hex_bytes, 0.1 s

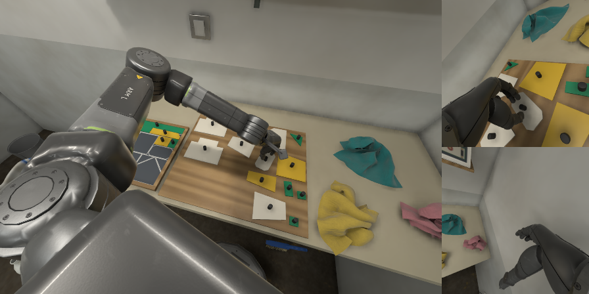R 583 -22 -29, 0 100 0, 89 0 45, 96, tips 15 -12 123, 21 106 124, 4 106 125, -13 107 122, -28 104 102. L 178 548 388, 0 100 0, -77 0 -63, 27, tips 15 -26 125, 24 -67 125, 7 -68 125, -10 -40 66, -21 -39 59. Base. Head 33 52. Camera 600, 0 79 61, 100 0 0

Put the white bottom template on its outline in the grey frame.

80080080080080080000080080080080080080080080080080080080080080080080180185A800800800CE58007E6800800826800800826800800800800800800800800800800800800
